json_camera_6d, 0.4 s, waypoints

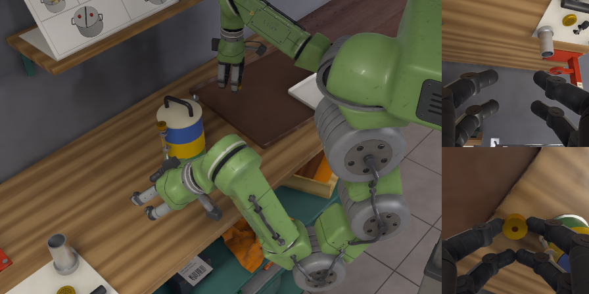R 27 -172 1411, -1 73 68, -23 66 -72, 20, tips 18 -18 146, 18 18 146, -18 7 143, -18 -7 143. L -131 90 991, -58 25 77, -54 59 -60, 35, tips 18 26 147, 18 -26 146, -18 -26 146, -18 26 146. Base. Camera 997, -6 -74 -67
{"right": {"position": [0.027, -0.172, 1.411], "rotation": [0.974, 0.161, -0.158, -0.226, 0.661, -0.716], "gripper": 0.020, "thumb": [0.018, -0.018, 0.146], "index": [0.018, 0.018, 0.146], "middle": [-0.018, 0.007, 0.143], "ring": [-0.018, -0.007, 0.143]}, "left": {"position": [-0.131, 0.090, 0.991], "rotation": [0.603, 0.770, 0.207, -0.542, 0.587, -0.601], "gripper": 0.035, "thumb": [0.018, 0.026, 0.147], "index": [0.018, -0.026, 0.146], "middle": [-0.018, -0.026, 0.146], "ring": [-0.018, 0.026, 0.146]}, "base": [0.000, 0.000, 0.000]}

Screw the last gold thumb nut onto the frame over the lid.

{"right": {"position": [-0.052, -0.184, 1.362], "rotation": [0.974, 0.166, -0.155, -0.226, 0.659, -0.717], "gripper": 0.005, "thumb": [0.018, -0.009, 0.143], "index": [0.018, 0.007, 0.142], "middle": [-0.018, 0.006, 0.142], "ring": [-0.018, -0.007, 0.142]}, "left": {"position": [-0.131, 0.090, 0.991], "rotation": [0.603, 0.770, 0.207, -0.543, 0.587, -0.601], "gripper": 0.036, "thumb": [0.018, 0.026, 0.147], "index": [0.018, -0.026, 0.147], "middle": [-0.018, -0.026, 0.147], "ring": [-0.018, 0.026, 0.147]}, "base": [0.000, 0.000, 0.000]}
